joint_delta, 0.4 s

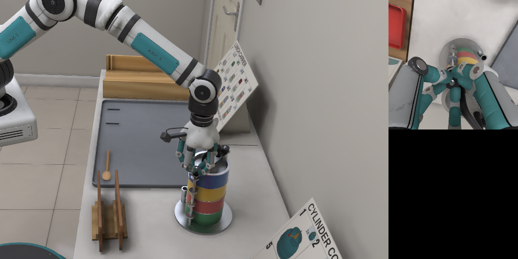R joints 43 38 81 0 61 -74, 510 -424 223, 0 0 -100, 86 51 0, 17, tips 0 -16 138, 14 -9 145, 15 2 142, -8 17 146, -20 -4 147. Torso joints 697. Base. Camera -69 -1286 997, 46 71 -53, 87 -49 9

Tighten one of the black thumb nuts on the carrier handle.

R501509502508489480499t500514493i464517465m471480470r522464464l543511462 T499 B500500500
